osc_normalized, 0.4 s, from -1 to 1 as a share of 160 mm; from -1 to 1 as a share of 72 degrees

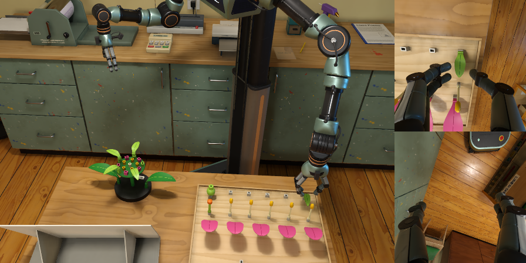R 480 -329 244, 0 0 -100, 0 100 0, 126, tips 0 -75 146, 12 74 147, -12 74 147. L 38 642 82, 0 -1 -100, -86 51 0, 34, tips 0 26 146, 12 -25 146, -12 -25 147. Base. Camera 822 1311 1111, -35 -70 -62, -90 44 0

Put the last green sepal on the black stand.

[0.000, 0.000, 0.000, 0.000, 0.000, 0.000, -1.00, 0.000, 0.000, 0.000, 0.000, 0.000, 0.000, 0.000, 0.000, 0.000, 0.002, 0.000, -0.032, 0.000, 0.000, 0.000, 0.46, 0.000, 0.000, 0.000, 0.000, 0.000, 0.000, 0.000, 0.000, 0.000, 0.000, 0.000, 0.000]
